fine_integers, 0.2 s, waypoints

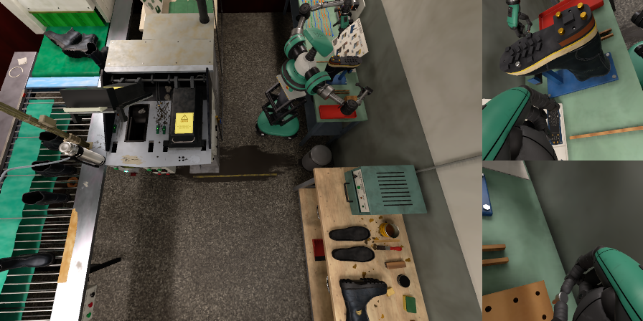R 556 -326 884, 0 0 -100, 91 42 0, 3, tips 18 34 106, 18 58 108, 7 45 62, -10 41 57, -22 41 51. L 492 241 1125, -1 24 -97, -2 97 24, 71, tips 15 12 123, 15 -104 124, 6 -43 74, -10 -40 66, -21 -39 59. Base. Camera -930 -908 2448, 11 25 -96, 93 -38 1
55557,-32644,88407,-16978,-26430,-25,271,1781,3365,10610,1834,5805,10766,658,4468,6247,-1024,4121,5673,-2163,4085,5125,49221,24062,112522,265,-31120,-3797,7080,1491,1202,12290,1508,-10409,12423,606,-4346,7447,-994,-3992,6569,-2118,-3897,5927,0,0,0

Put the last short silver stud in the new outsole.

55433,-29544,92667,-16949,-26416,3,0,1861,3801,10382,1966,5338,10482,659,4472,6232,-1011,4313,5584,-2156,4173,5034,49239,24079,112501,264,-31122,-3793,7077,1484,1220,12289,1576,-10534,12386,604,-4345,7437,-997,-3998,6586,-2104,-3960,5851,-2,8,1
